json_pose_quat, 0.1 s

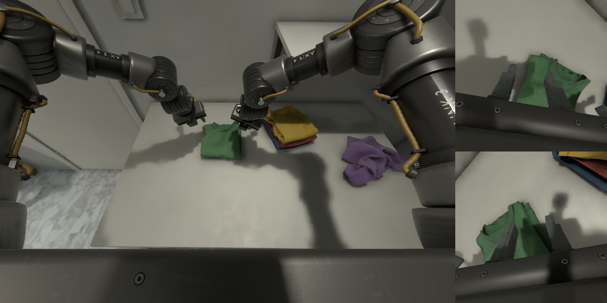R 612 -68 84, 51 3 -86, -33 -91 -24, 44. L 627 128 85, 47 -12 -87, 21 -95 24, 44. Base. Head 0 54. Camera 123 0 573, 58 0 -81, 0 -100 0
{"right": {"position": [0.612, -0.068, 0.084], "rotation": [0.071, -0.944, 0.196, -0.257], "gripper": 0.044}, "left": {"position": [0.627, 0.128, 0.085], "rotation": [0.095, 0.959, 0.134, 0.232], "gripper": 0.044}, "base": [0.000, 0.000, 0.000], "head": [0.000, 0.951]}

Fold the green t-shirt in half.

{"right": {"position": [0.606, -0.072, 0.081], "rotation": [0.061, -0.952, 0.129, -0.271]}, "left": {"position": [0.620, 0.130, 0.082], "rotation": [0.082, 0.962, 0.066, 0.251]}, "head": [-0.001, 0.949]}
